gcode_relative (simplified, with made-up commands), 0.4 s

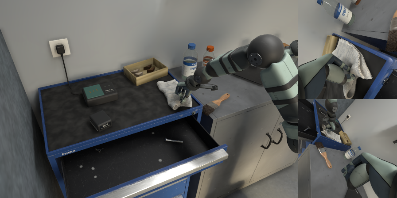R 415 -61 281, 15 9 -98, 85 49 18, 0, tips 18 37 68, 15 40 105, 5 36 62, -8 34 56. L 563 302 146, 1 28 -96, -98 21 6, 0, tips 11 -27 105, 14 -43 105, 5 -36 60, -8 -34 53. Camera -87 864 806, 68 -41 -61, -51 -86 0

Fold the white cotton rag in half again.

T1 G91 G1 X-0.4 Y-0.2 Z0.1
T2 G91 G1 X23.2 Y-4.4 Z33.7 A3.4 B12.2 C3.9 S0.0
T2 M100 (thumb) 0.6 -4.1 -3.0
T2 M100 (index) 1.2 4.0 -3.3
T2 M100 (middle) 0.0 -0.1 -3.3
T2 M100 (ring) 0.0 0.0 -1.6
